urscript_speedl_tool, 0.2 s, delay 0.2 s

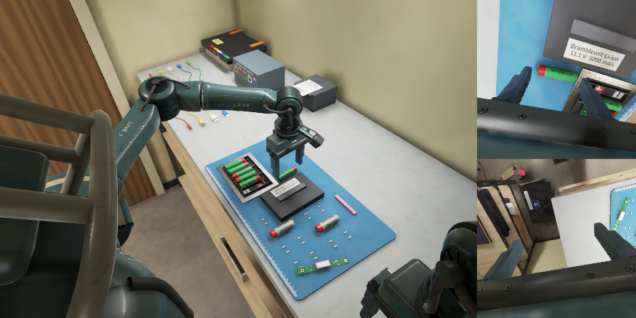R 150 395 83, 0 100 0, -48 0 88, 110. L 79 590 593, 0 100 -1, -83 0 -56, 74. Base. Camera 634, -7 68 73, 99 10 0

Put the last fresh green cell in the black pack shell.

speedl(in_tool([0.000, 0.000, 0.000, 0.00, 0.00, 0.00]), a=5) # right
rq_move(0) # right
speedl(in_tool([0.000, 0.002, 0.008, 0.00, 0.00, 0.00]), a=5) # left
rq_move(84) # left
set_base([0.000, 0.000, 0.00])
